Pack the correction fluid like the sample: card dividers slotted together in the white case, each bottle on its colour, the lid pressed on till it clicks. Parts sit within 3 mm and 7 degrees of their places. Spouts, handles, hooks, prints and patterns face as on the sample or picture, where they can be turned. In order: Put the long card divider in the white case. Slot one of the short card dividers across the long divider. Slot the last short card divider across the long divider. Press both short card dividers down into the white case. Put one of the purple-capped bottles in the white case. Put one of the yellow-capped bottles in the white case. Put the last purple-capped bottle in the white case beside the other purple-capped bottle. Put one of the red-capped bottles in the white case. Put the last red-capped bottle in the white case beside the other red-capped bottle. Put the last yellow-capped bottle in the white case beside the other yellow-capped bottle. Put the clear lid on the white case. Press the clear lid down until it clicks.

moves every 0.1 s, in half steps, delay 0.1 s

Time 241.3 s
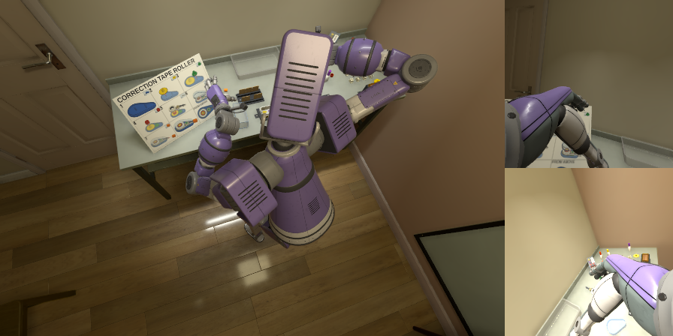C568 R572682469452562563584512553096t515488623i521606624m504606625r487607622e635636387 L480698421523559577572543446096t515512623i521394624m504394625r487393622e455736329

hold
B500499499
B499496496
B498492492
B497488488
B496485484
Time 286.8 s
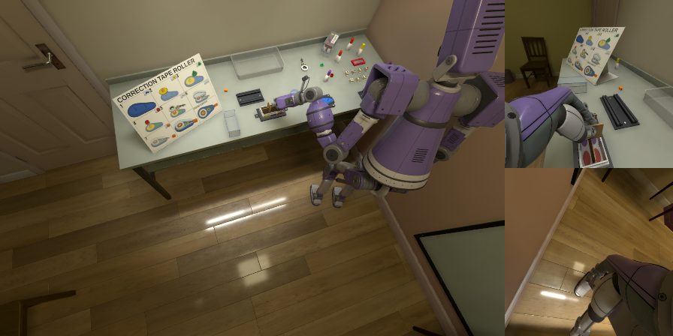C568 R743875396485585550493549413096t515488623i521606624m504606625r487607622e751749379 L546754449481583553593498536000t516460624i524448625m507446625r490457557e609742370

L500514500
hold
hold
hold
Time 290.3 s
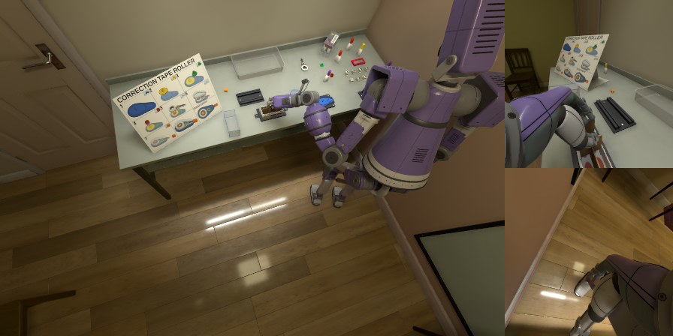C568 R743875396485585550493549413096t515488623i521606624m504606625r487607622e751749379 L543753450482583553597507521024t515473624i524434625m506433625r490460566e605737363

L494502499500506504500
L498500500500502502500
L500500500
hold
hold
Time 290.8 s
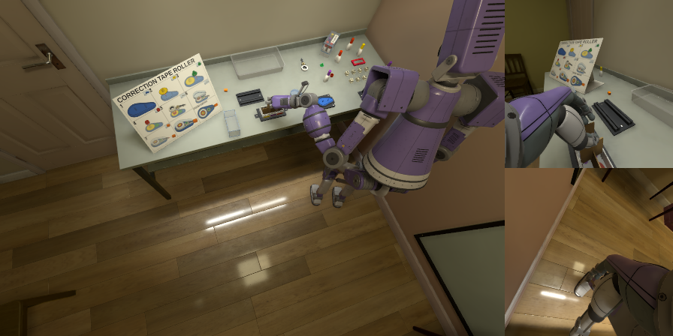C568 R743875396485585550493549413096t515488623i521606624m504606625r487607622e751749379 L541753450482583553598512515024t515473624i524434625m506433625r490460566e605735361

L500508500500502500500
L500516500498504502500
L498526500498506502500e503496490
L498534500498506502500e505496491
L498538498498504502500t498501500e509500493
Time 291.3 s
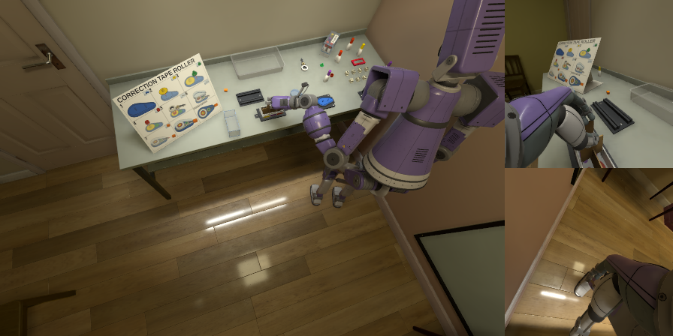C568 R743875396485585550493549413096t515488623i521606624m504606625r487607622e751749379 L541755450482583553598513512023t517472624i524434625m507435624r490460566e605735360

L498534498500504502500m499497501
L498526498t497502500m499496502
L498516498t496502500m500495502
Lm500494502
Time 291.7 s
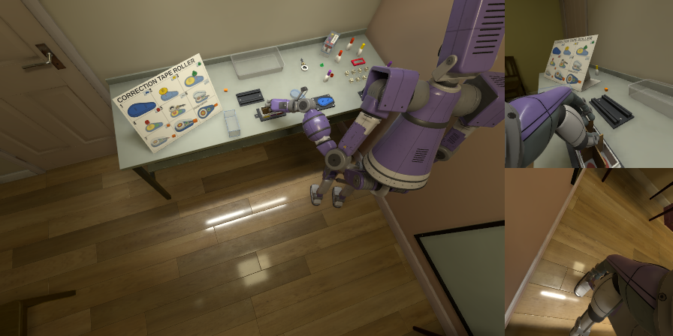C568 R743875396485585550493549413096t515488623i521606624m504606625r487607622e751749379 L541760450483582554598515509022t517472624i524434625m506437624r490460566e607735359

L496510498498500498500m500494502
Lt495503501m500493503
Lm500492503
hold
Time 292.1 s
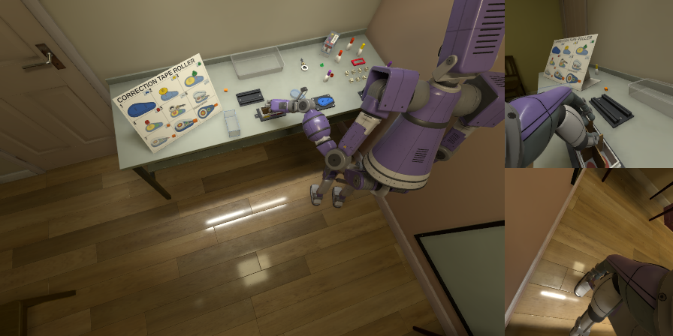C568 R743875396485585550493549413096t515488623i521606624m504606625r487607622e751749379 L541761450483582554599515508022t517472624i524434625m506436624r490460566e607735359

L498514500t494503500m500491503
L498516500
Lt494504500m500490503
L496516498
Lt493505500m500490504
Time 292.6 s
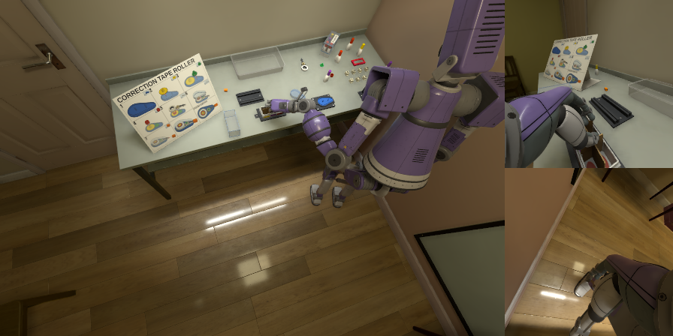C568 R743875396485585550493549413096t515488623i521606624m504606625r487607622e751749379 L542761450483582554599515509022t517471624i524434625m506435624r490460566e607735359

hold
L496512500m500489504
L498492500t492505500
L498470500m501488504
L500460500t495504500
L502462500t501500500m500505498
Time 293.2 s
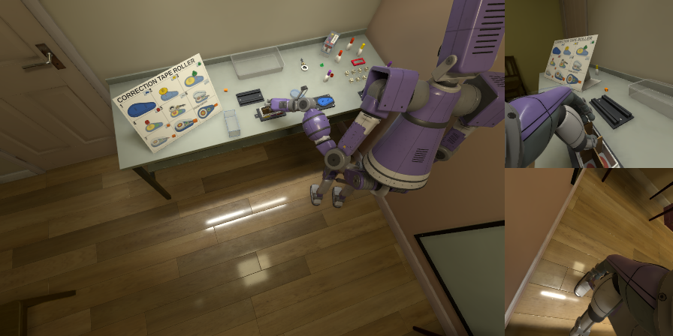C568 R743875396485585550493549413096t515488623i521606624m504606625r487607622e751749379 L541758450483583553599514509031t510475624i524434625m506426628r490460566e606735359

L502478500t505498500m500508497
Lt505497500m500507497
hold
Lm500502500
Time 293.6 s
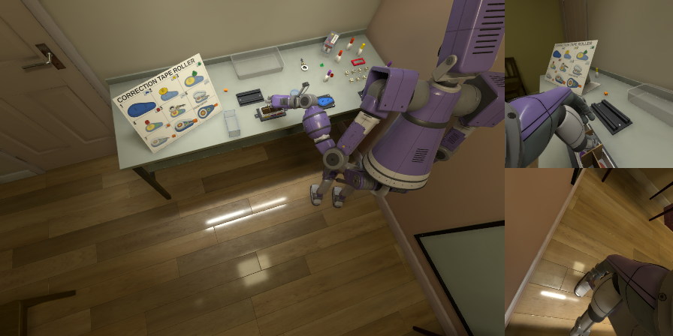C568 R743875396485585550493549413096t515488623i521606624m504606625r487607622e751749379 L542753450483583553599514509027t513475624i524434625m507432625r490460566e604734359

hold
Lt501503501i499494501m499504498
Lt500515503i497481503m498516486
Lt500528501i494470501m499521469
Lt500532498i495471498m501518461
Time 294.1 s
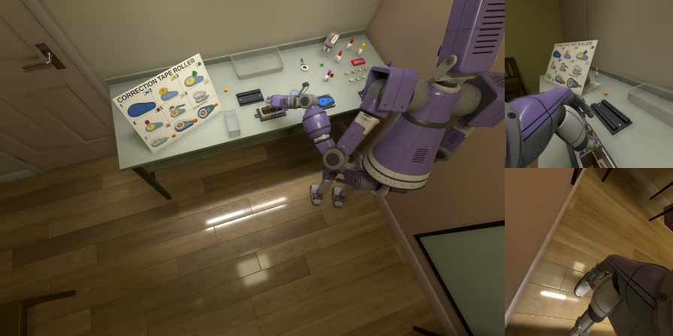C568 R743875396485585550493549413096t515488623i521606624m504606625r487607622e751749379 L542753450483583553599514509036t514484626i522420628m505445615r490460566e604734359

Lt501523496i494481495m501507470
Lm501500483
Lt500504499m500499492
Lm500500496
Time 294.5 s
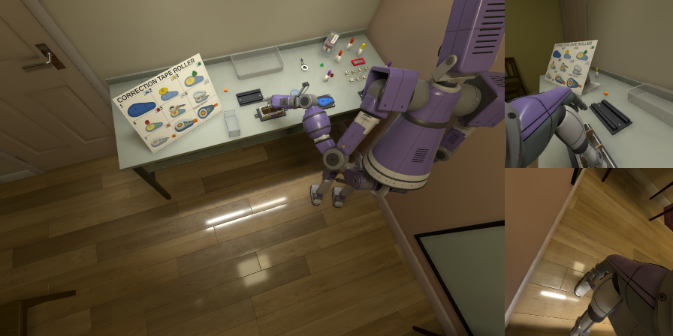C568 R743875396485585550493549413096t515488623i521606624m504606625r487607622e751749379 L542753450483583553599514509068t515511623i516399625m506456577r490460566e604734359

hold
Lm500500499
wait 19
Le515516512
Le535534526
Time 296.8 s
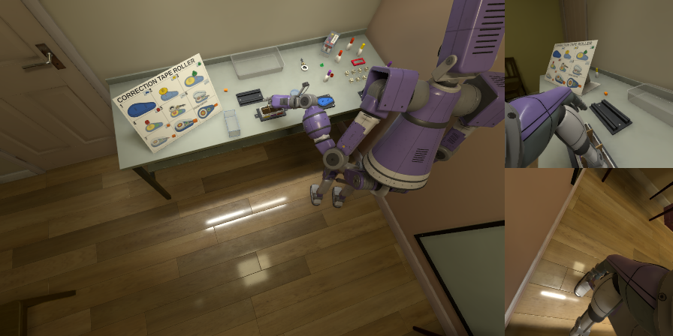C568 R743875396485585550493549413096t515488623i521606624m504606625r487607622e751749379 L542753450483583553599514509070t515512623i515399625m506456574r490460566e604734359

Le546544538
Le547540542
Le533526530
hold
